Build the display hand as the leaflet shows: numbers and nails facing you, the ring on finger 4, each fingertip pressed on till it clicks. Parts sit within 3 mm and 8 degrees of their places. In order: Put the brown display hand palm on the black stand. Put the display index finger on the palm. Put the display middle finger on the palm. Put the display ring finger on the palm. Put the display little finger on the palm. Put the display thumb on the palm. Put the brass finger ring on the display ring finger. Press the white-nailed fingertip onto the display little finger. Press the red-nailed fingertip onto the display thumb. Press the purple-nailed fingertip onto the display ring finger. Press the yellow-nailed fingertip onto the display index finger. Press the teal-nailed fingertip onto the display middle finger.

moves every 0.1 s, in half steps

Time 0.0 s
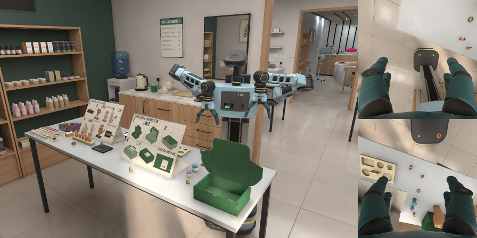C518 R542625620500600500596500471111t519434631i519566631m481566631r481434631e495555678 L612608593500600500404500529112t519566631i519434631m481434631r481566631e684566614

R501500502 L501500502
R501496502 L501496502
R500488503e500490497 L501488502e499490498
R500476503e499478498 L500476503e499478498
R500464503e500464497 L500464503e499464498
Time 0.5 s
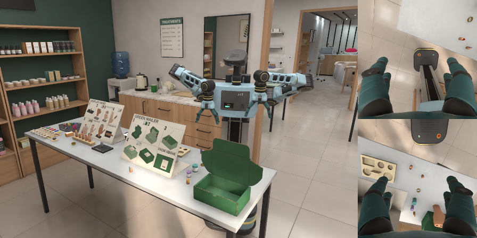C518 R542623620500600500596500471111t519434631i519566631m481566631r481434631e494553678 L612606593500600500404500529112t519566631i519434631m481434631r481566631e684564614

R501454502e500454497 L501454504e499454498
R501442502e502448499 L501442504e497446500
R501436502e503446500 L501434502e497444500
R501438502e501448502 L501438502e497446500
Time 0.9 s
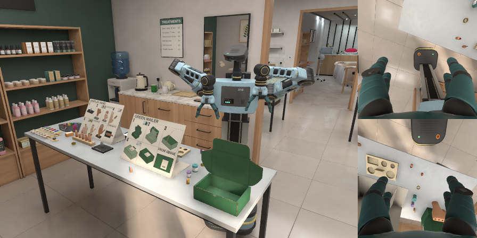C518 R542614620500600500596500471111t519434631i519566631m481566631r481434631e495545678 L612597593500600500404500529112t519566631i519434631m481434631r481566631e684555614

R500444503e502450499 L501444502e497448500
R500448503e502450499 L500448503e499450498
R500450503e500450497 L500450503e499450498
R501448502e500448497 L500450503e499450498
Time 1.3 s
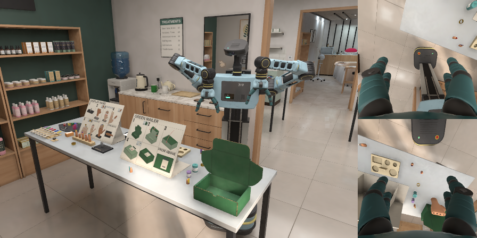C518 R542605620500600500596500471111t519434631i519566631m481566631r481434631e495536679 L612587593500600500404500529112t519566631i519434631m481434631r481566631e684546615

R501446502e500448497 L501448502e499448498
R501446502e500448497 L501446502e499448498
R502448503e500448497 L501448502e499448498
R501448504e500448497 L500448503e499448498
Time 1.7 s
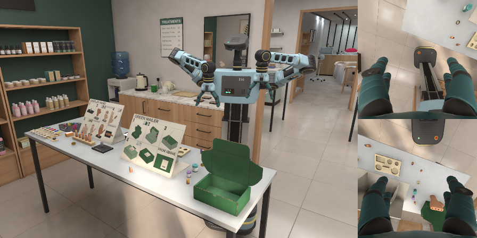C518 R542596620500600500596500471111t519434631i519566631m481566631r481434631e495527678 L612578593500600500404500529112t519566631i519434631m481434631r481566631e684537614

R500448503e500448497 L500448503e499448498
R500446503e500448497 L500446503e499448498
R501446502e500448497 L501444502e499446498
R501444502e502446499 L501444502e500446500
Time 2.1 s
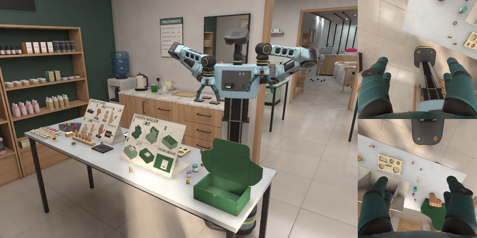C518 R542586620500600500596500471111t519434631i519566631m481566631r481434631e495518678 L611569593500600500404500529112t519566631i519434631m481434631r481566631e684528614

R501446502e502448499 L502446503e500446500
R500448503e502448499 L501448504e499448498
R500448503e500448497 L501448504e499448498
R500450503e500448497 L500450503e499448498
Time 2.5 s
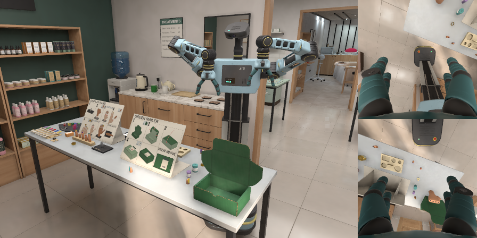C518 R542577620500600500596500471111t519434631i519566631m481566631r481434631e495508679 L612560593500600500404500529112t519566631i519434631m481434631r481566631e684519615

R501456502e501450494 L501456502e500452497
R501468502e501460494 L501468502e500462497
R501480502e499476496 L501480502e500476497
hold
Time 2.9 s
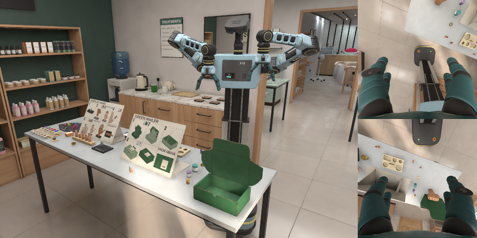C518 R542571619500600500596500471111t519434631i519566631m481566631r481434631e495501678 L612554593500600500404500529112t519566631i519434631m481434631r481566631e684512614

hold
hold
E503501
E521507
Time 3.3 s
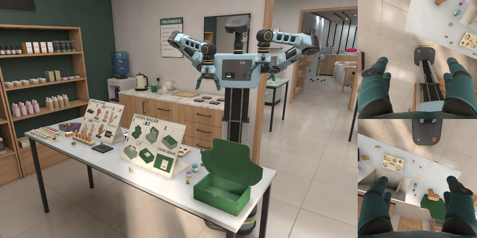C518 R542571619500600500596500471111t519434631i519566631m481566631r481434631e494501678 L612554593500600500404500529112t519566631i519434631m481434631r481566631e684511614

E550517
E578526
E589530
R502500504 E576526
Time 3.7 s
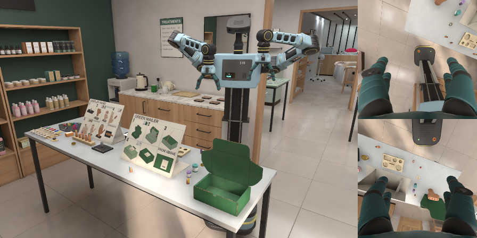C518 R542571619500600500596500471111t519434631i519566631m481566631r481434631e494501678 L612553593500600500404500529112t519566631i519434631m481434631r481566631e684511614

hold
hold
hold
hold
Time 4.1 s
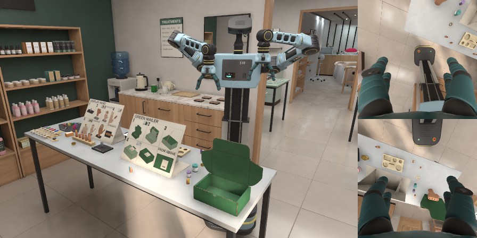C518 R542571620500600500596500471111t519434631i519566631m481566631r481434631e494501678 L612553593500600500404500529112t519566631i519434631m481434631r481566631e684511614

hold
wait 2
R490504508t500509500i500491500m500491500r500509500 L502508498500498500500t500490500i500510500m500510500r500490500
R478510513t500512500i500488500m500488500r500512500 L504518491500496500500t500488500i500512500m500512500r500488500
R471514516t500511500i500489500m500489500r500511500 L503526485500494500500t500489500i500511500m500511500r500489500
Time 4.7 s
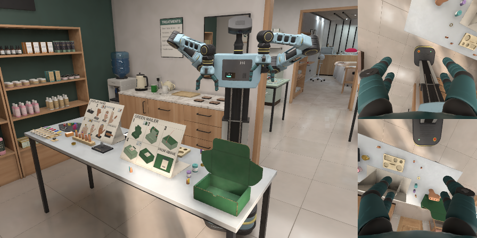C518 R540572621500600500596500471096t519444631i519557632m481557632r481443632e493501679 L612555592500600500404500527096t519556631i519443631m481443631r481557631e684512614

R467514519t500511499i500490499m500490499r500510499 L505528483500492500500t500489500i500511500m500511500r500489500
R458518523t500511500i500489500m500489500r500511500e465534526 L505536476498490500500t500489500i500511500m500511500r500489500
R449524527t500511500i500489500m500489500r500511500e451556531 L506544472498488500500t500489500i500511500m500511500r500489500
R441530531t500512500i500488500m500488500r500512500e446570536 L507550468498486500500t500489500i500511500m500511500r500489500
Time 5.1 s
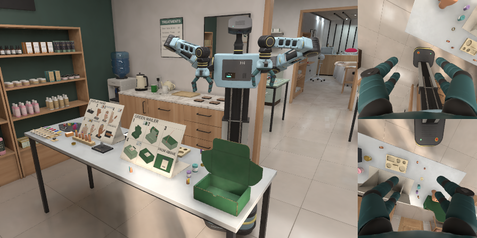C518 R532576624501600500596500471070t519458631i519544631m481544631r481456631e487507684 L613562587500600500402500521071t519543631i519456631m481456631r481545631e685515613

R437532532t500512500i500489500m500489500r500511500e449572539 L507554466500486500500t500489500i500511500m500511500r500489500
R436532534t500512500i500489500m500489500r500511500e454574544 L506556462500484500500t500489500i500511500m500511500r500489500
R434532535t500512500i500488500m500488500r500512500e459576550 L508558461500484500500t500488500i500511500m500511500r500489500
R434532536t500505500i500488500m500488500r500512500e466578552 L510560459498484500500t500495500i500512500m500512500r500488500
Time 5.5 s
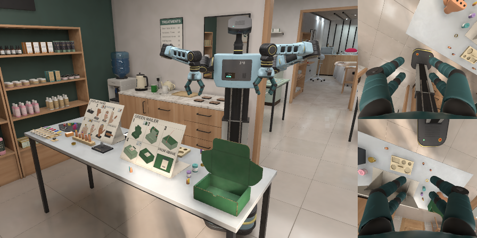C518 R520582630501600500596499471042t519473631i519531632m481531632r481469632e478520692 L614572580500600501401500512044t519528632i519468632m481468632r481532632e684518611

R434532535t500505500i500495500m500495500r500505500e473576555 L510560459498484500500t500494500i500505500m500505500r500495500
R434532535t500501500i500498500m500498500r500502500 L510560461498484500500i500506499m500506499r500494499
R434532535t500508499i500491498m500491498r500509498 L510560461498484500500t500492498i500510497m500510497r500490497
R434532535t500501499i500498499m500498499r500502499 L510560461498484500500t500498499i500502499m500502499r500498499
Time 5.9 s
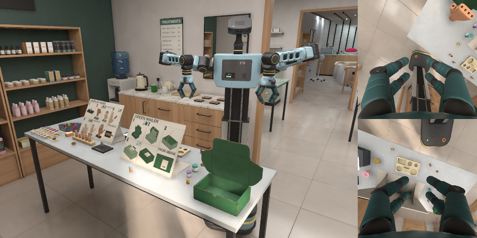C518 R509587635501600500596499471029t519478631i519524631m481524631r481476631e474533703 L615583573500600501400500502028t519522631i519478630m481478630r481523630e683522609

R434534536t500506498i500490497m500490497r500510497 L510560461498484500500t500501500i500500501m500500501r500500501
R434534535t500498500i500501500m500501500r500499500 L509554463498486500500i500498501m500498501r500502501
R434532535t500498501i500502501m500502501r500498501 L507548468498488500500
R434532535 L506542472498488500500
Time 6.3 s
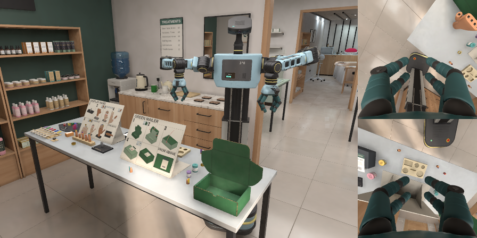C518 R497593641501600500596499471029t519477631i519523631m481523631r481477631e475543713 L616592566500600500400500494032t519524631i519476631m481476631r481524631e681526606

R434532535 L507540474498490500500
R438532534 L506532480498492500500
R441528531 L505524485498494500500
R445526530 L506516489500494500500e489498496
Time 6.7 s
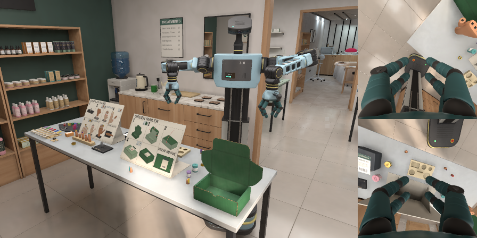C518 R486599646501600500596499471031t519476631i519524631m481524631r481476631e477549722 L617598562500600500401500489032t519524631i519476631m481476631r481524631e680529605

R449524527 L504512491e489498496
R458520523 L503508495e493500497
R469516519 L503506497498498500500
R478510513
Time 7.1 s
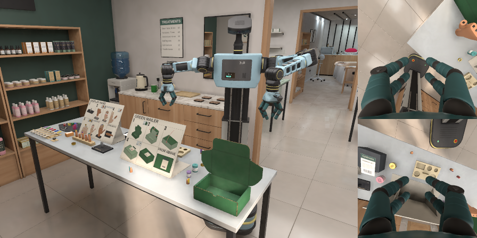C518 R479602650501600500596499471031t519476631i519524631m481524631r481476631e479553726 L617600561500600500401500487032t519524631i519476631m481476631r481524631e679529605

R484508510 L504502499
R490504508
R495502505
hold
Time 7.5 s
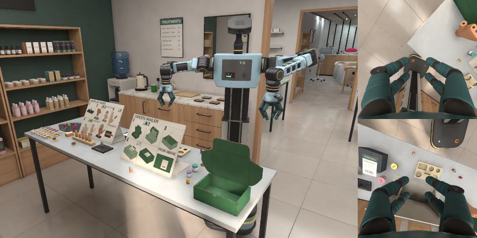C518 R476604651500600500596500471031t519476631i519524631m481524631r481476631e479553727 L617600561500600500401500487032t519524631i519476631m481476631r481524631e679529605

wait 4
R505496503 L505498503
hold
hold
hold
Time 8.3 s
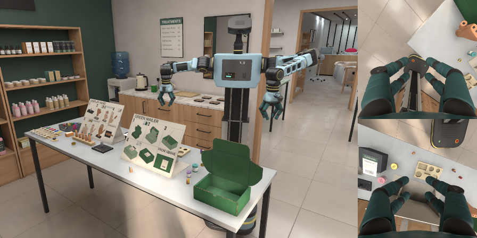C518 R476603651500600500596500471031t519476631i519524631m481524631r481476631e479553727 L618600561500600500401500487032t519524631i519476631m481476631r481524631e679529605

hold
B500501499
B500503497
L503500503 B499507493
B499511489
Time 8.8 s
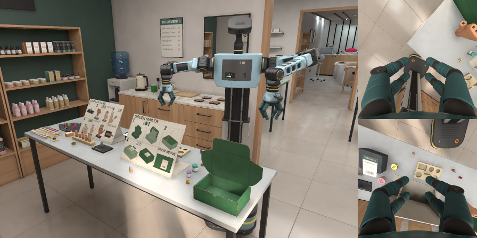C518 R477604652500600500596500470031t519476631i519524631m481524631r481476631e481553728 L617600560500600500401500488032t519524631i519476631m481476631r481524631e679529604

B499515484
B499519481
B498523477
B498526473
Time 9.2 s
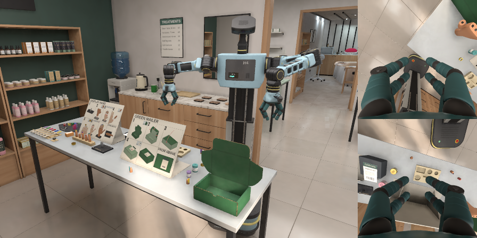C518 R482603657500600500594500465031t519476631i519524631m481524631r481476631e490553733 L617600558500600500400500493032t519524631i519476631m481476631r481524631e682529598

B498530469
B498533466
B498537462
B498540459
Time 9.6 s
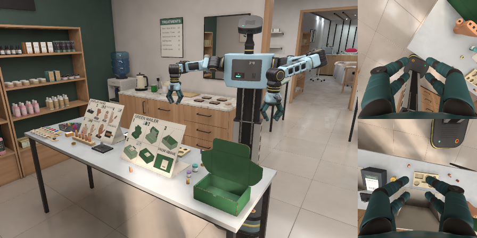C518 R492603666500600500590500456031t519476631i519524631m481524631r481476631e507553741 L616600554500600500400500503032t519524631i519476631m481476631r481524631e684529588

B498544455
B498546452
B498550449
B498553447
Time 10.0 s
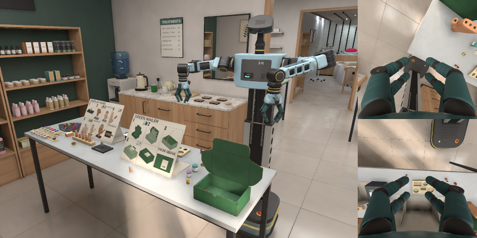C518 R507603677500600500583500444031t519476631i519524631m481524631r481476631e532553749 L615600549500600500401500517032t519524631i519476631m481476631r481524631e686529572

B498555444
B498557441
B498560438
B498563435
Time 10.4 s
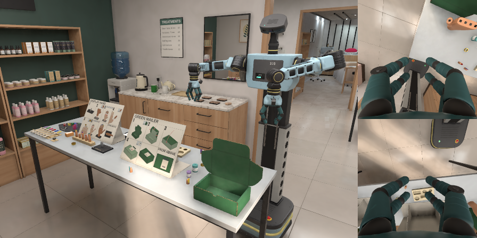C518 R527603687500600500572500431031t519476631i519524631m481524631r481476631e564553753 L611600542500600500406500534032t519524631i519476631m481476631r481524631e686529553

B499565433
B499567432
B498569430
B498570428
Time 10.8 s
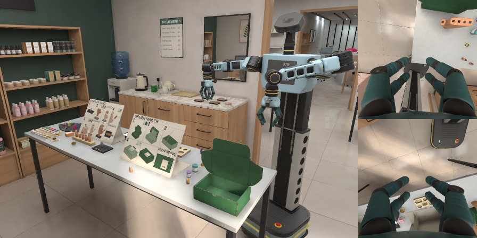C518 R552603694500600500557500418031t519476631i519524631m481524631r481476631e602553752 L606600535500600500414500552032t519524631i519476631m481476631r481524631e682529531

B499571426
B499573425
B498574424
B498575424
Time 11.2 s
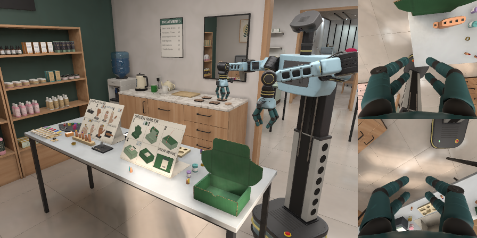C518 R581603696500600500538500407031t519476631i519524631m481524631r481476631e642553742 L599600530500600500428500569032t519524631i519476631m481476631r481524631e672529509

B499575423
B499576422
B499576422
B499576422
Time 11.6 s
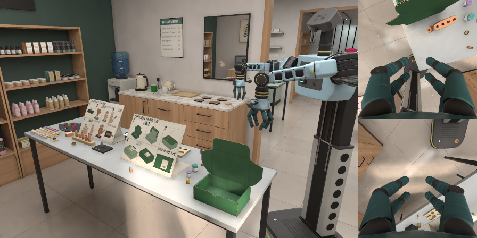C518 R607603692500600500518500402031t519476631i519524631m481524631r481476631e681553722 L592600526500600500443500582032t519524631i519476631m481476631r481524631e657529489

B499576422
B498576422
B498575423
B499575423
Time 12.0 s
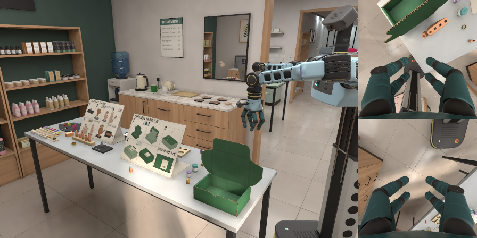C518 R639603680500600500493500400031t519476631i519524631m481524631r481476631e714553694 L582600523500600500466500594032t519524631i519476631m481476631r481524631e637529472

B499574424
B499573426
L500500498 B498571427
B498569428
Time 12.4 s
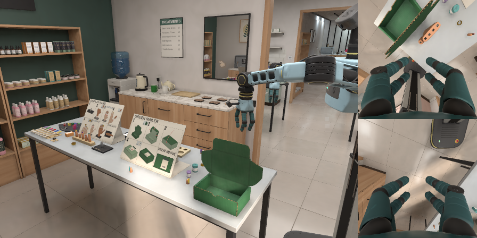C518 R662603663500600500471500404031t519476631i519524631m481524631r481476631e738553661 L572600522500600500487500599032t519524631i519476631m481476631r481524631e616529461

B498568430
B499566433
B498564434
B498562436
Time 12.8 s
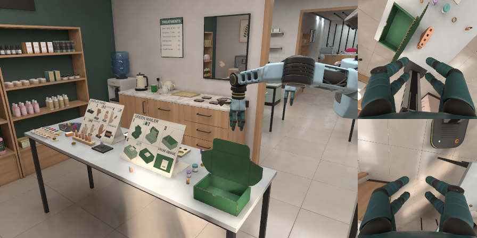C518 R680603644500600500453500412031t519476631i519524631m481524631r481476631e754553626 L564600524500600500507500600032t519524631i519476631m481476631r481524631e594529455

B498560439
B499557442
B498554444
B498552447
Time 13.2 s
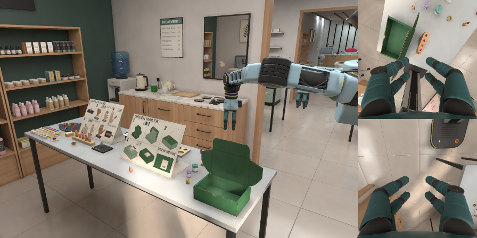C518 R692603625500600500438500422031t519476631i519524631m481524631r481476631e762553594 L557600526500600500524500597032t519524631i519476631m481476631r481524631e575529454

B498549450
B498545453
B498542457
B498539460
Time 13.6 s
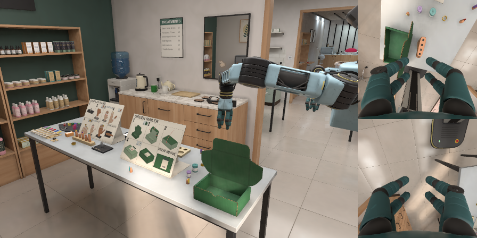C518 R699603608500600500428500431031t519476631i519524631m481524631r481476631e765553568 L551600529500600500538500593032t519524631i519476631m481476631r481524631e560529455

B498536463
B498532467
B498529471
B498525474
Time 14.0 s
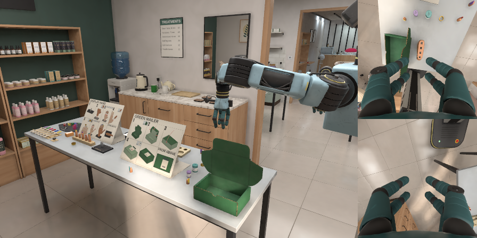C518 R703603595500600500421500438031t519476631i519524631m481524631r481476631e764553549 L548600532500600500547500588032t519524631i519476631m481476631r481524631e549529457

B499521478
B499517482
B499514486
B499510490
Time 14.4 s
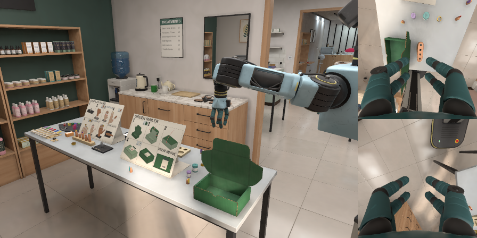C518 R705603588500600500418500443031t519476631i519524631m481524631r481476631e763553539 L546600534500600500551500586032t519524631i519476631m481476631r481524631e543529459

B499506494
hold
hold
hold
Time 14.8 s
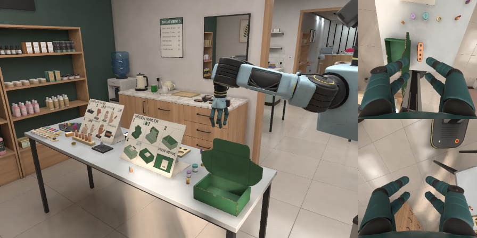C518 R705603587500600500417500444031t519476631i519524631m481524631r481476631e763553536 L546600534500600500552500585032t519524631i519476631m481476631r481524631e542529459

hold
hold
hold
L514518501t500505500i500495500m500495500r500505500
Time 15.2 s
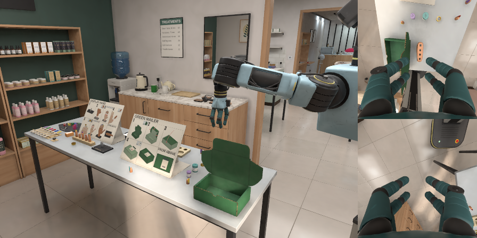C518 R705603587500600500417500444031t519476631i519524631m481524631r481476631e763553536 L546600534500600500552500585032t519524631i519476631m481476631r481524631e542529459

L529542505500502500500
L542580508500504500500
L541610507
L529632503501502498500
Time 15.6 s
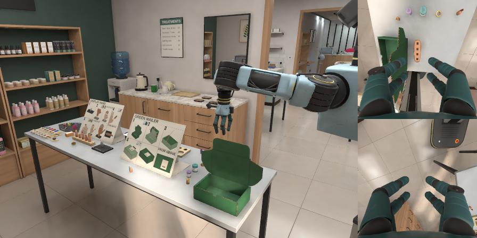C518 R705603587500600500417500444031t519476631i519524631m481524631r481476631e763553536 L552611536500600500554501584042t519529631i519471631m481471631r481529631e542534463

L513638497
L499626492
L494610488e508548519
L494590488
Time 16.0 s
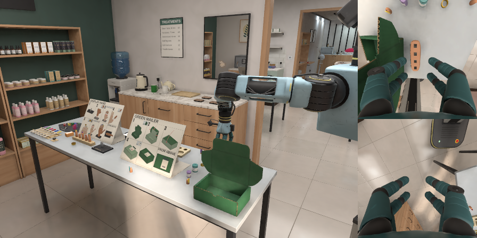C518 R705603587500600500417500444031t519476631i519524631m481524631r481476631e763553536 L553634536501600499554500584042t519529631i519471631m481471631r481529631e544544468

L496578492
L499570494
L499566494
L498556496
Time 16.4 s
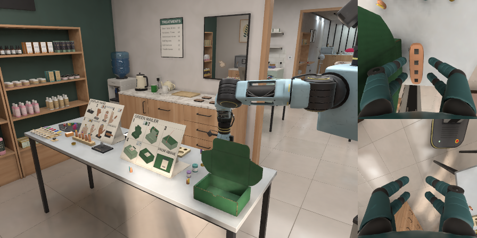C518 R705603587500600500417500444031t519476631i519524631m481524631r481476631e763553536 L553647535501600500554500584042t519529631i519471631m481471631r481529631e545550471

L498546496
L498532496
L500520497
L500512497
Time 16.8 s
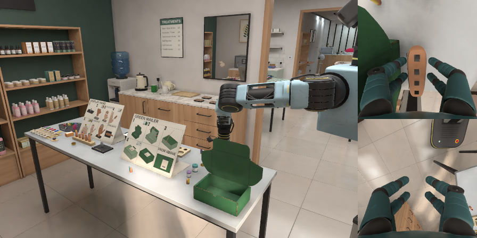C518 R705603587500600500417500444031t519476631i519524631m481524631r481476631e763553536 L553654535500600500554500584042t519529631i519471631m481471631r481529631e547554472

hold
hold
L500500497
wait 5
Lt500495500i500505500m500505500r500495500
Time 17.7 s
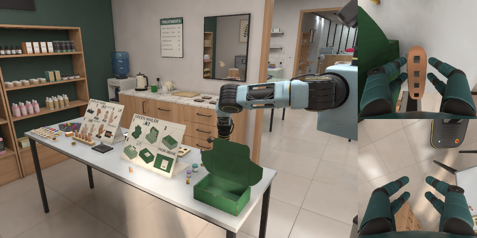C518 R705603587500600500417500444031t519476631i519524631m481524631r481476631e763553536 L553655535500600500554500584042t519529631i519471631m481471631r481529631e547555472

L499498494
Lt500495500i500505500m500505500r500495500
Lt500495500i500505500m500505500r500495500
Lt500499500i500505500m500505500r500495500
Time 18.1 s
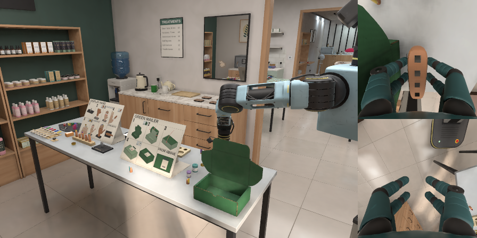C518 R705603587500600500417500444031t519476631i519524631m481524631r481476631e763553536 L553654534500600500554500584032t519524631i519476631m481476631r481524631e547555472

Lt500494499i500509498m500509498r500491498
Lt500482493i500527489m500527489r500473489
Lt500470485i500542475m500542475r500458475
Lt500468483i500545470m500545470r500455470
Li500545470
